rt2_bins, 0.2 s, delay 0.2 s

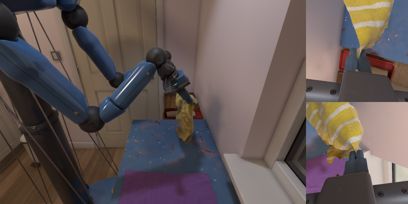R 594 -15 1182, 57 12 -81, 82 0 58, 2. L 589 301 1076, 40 -28 -87, -91 0 -41, 5. Base. Camera 494 -612 1504, -7 87 -48, 100 6 -5

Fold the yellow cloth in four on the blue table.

0 132 122 107 125 134 126 247 135 133 139 142 122 136 243 128 128 128
